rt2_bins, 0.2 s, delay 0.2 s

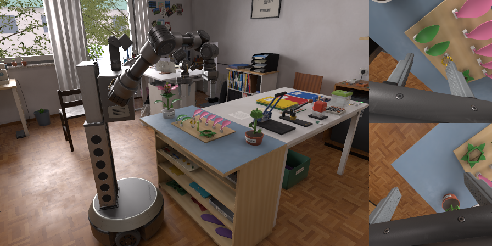R 531 -345 360, 0 0 -100, 0 100 0, 110. L 502 153 227, -8 -17 -98, 90 -43 0, 57. Base. Camera 157 -1499 681, 19 91 -38, 98 -21 -2

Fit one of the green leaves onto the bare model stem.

0 128 128 128 128 128 128 0 125 127 93 125 131 80 123 128 128 128
